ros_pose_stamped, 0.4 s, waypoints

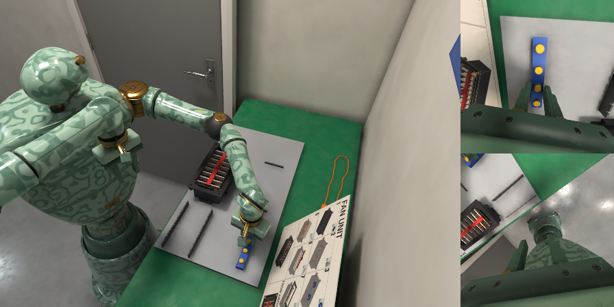R 312 30 293, 0 1 -100, -4 -100 -1, 40. L 618 202 45, 0 0 -100, -99 -15 0, 25. Camera 887 -198 918, -46 53 -71, 76 65 -1
right_pose: {position: {x: 0.3125, y: 0.0297, z: 0.2925}, orientation: {x: -1.000, y: 0.022, z: -0.002, w: 0.004}}
right_gripper: {position: 0.0399}
left_pose: {position: {x: 0.6181, y: 0.2024, z: 0.0454}, orientation: {x: -0.758, y: 0.653, z: 0.000, w: 0.002}}
left_gripper: {position: 0.0248}

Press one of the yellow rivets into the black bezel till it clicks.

right_pose: {position: {x: 0.3122, y: 0.0299, z: 0.2927}, orientation: {x: -1.000, y: 0.022, z: -0.002, w: 0.004}}
left_pose: {position: {x: 0.6176, y: 0.2023, z: 0.0442}, orientation: {x: -0.758, y: 0.652, z: 0.000, w: 0.002}}
left_gripper: {position: 0.0000}
